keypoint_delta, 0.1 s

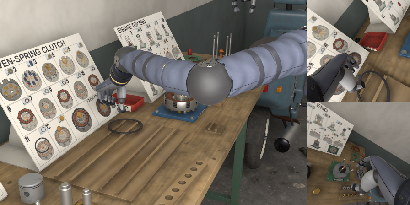R 374 239 1626, 0 100 0, -70 0 71, 54, tips 15 12 125, 24 81 126, 6 82 125, -10 40 66, -22 39 59. L -121 481 1120, 0 100 0, 58 0 -81, 12, tips 17 -27 106, 18 -65 107, 6 -43 74, -10 -40 66, -21 -39 60. Base. Camera 532, 0 37 93, 100 0 0

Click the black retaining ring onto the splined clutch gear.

R500500500t500500500i500500500m500500500r500500499l500500500 L501504501497500503502500495t500498499i501503499m500500499r500500499l500500499 B500500500
